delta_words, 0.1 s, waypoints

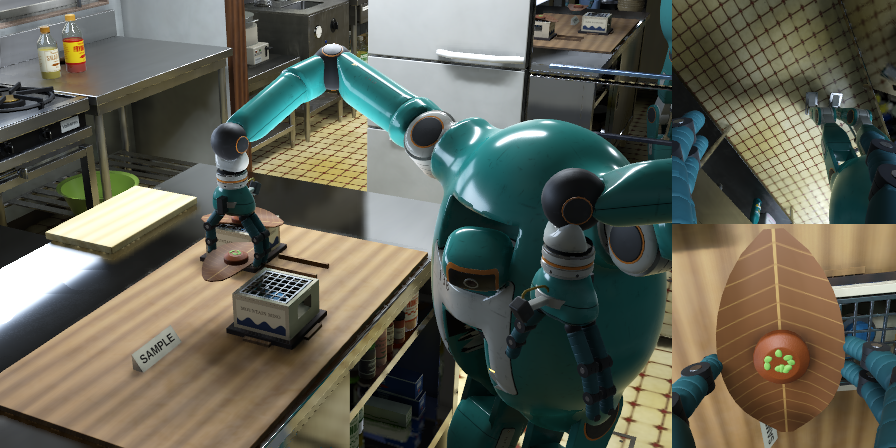R -205 747 1578, 0 100 0, 88 0 -48, 99, tips 0 -60 146, 12 56 147, -12 56 147. L 267 601 909, 0 100 0, -52 0 85, 126, tips 0 75 145, 12 -74 147, -12 -74 147. Base. Camera 896, 0 40 92, 100 1 0

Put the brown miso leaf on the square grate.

R right 40 down 1 near 31 cw 1 close 15t500509501i500493500m500493500 L right 0 B500500500
